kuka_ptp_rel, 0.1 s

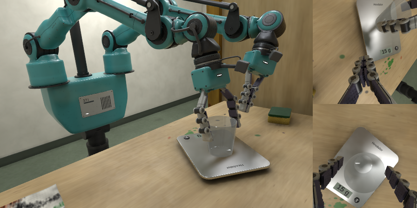R joints -17 66 116 -5 76 21, 788 23 79, 26 -2 -97, -6 -100 0, 100. L joints 9 74 108 26 97 -35, 761 182 96, -6 -45 -89, -44 -79 43, 0. Torso joints 249. Camera 1059 -394 301, -75 60 -28, 64 76 -8

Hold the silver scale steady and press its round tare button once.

; hold
